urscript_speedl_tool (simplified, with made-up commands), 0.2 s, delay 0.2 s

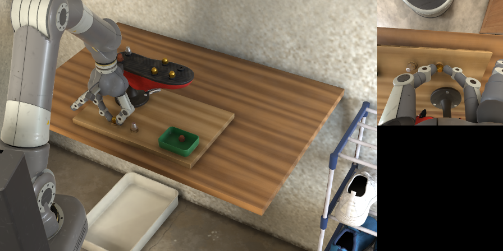R -263 1167 1457, 0 100 0, -86 0 51, 15, tips 0 -21 175, 30 124 157, 0 17 177, -30 124 157. Camera 1211, -2 64 77, 100 3 0

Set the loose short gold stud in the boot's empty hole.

speedl(in_tool([0.000, 0.000, 0.000, 0.00, 0.00, 0.00]), a=5)
rq_move(255)
set_thumb([0.000, 0.092, -0.039])
set_index([0.000, -0.030, 0.033])
set_middle([0.000, -0.139, -0.071])
set_ring([0.000, -0.037, 0.029])
